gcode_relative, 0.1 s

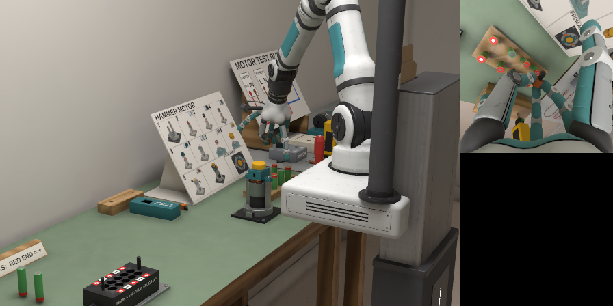R 487 -345 1014, 27 -22 -94, -22 -96 16, 12, tips 0 -13 147, 98 -32 141, 8 11 147, -8 11 146, -98 -32 140. Base. Camera -528 1589 1594, 49 -82 -27, -86 -52 0

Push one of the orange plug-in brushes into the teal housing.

G91 G1 X-6.2 Y13.0 Z0.7 A-1.3 B1.3 C6.3 S0.0
